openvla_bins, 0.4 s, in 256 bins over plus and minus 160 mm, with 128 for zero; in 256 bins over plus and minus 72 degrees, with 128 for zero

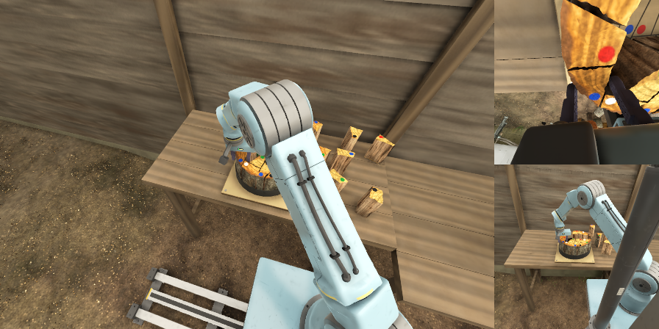R -45 -29 787, 0 62 78, 99 9 -7, 45. Base. Camera 733, 0 -62 -79

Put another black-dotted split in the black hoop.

168 104 112 128 125 125 255 128 128 128
